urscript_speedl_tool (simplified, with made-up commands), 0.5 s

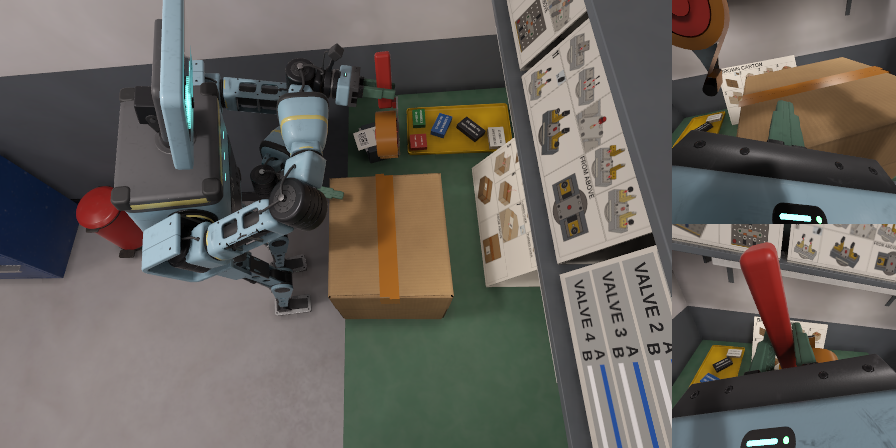R 21 781 676, 98 19 -11, -3 -38 -92, 23. L -124 991 521, 97 10 -22, -24 35 -90, 0. Base. Camera 2171, -12 91 40, 99 13 0

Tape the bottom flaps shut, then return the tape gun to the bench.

right: speedl(in_tool([0.006, 0.007, -0.002, 0.00, 0.00, 0.02]), a=5)
right: rq_move(255)
left: speedl(in_tool([0.002, 0.000, -0.001, 0.00, 0.00, 0.00]), a=5)
left: rq_move(255)
set_base([0.000, 0.000, 0.000])
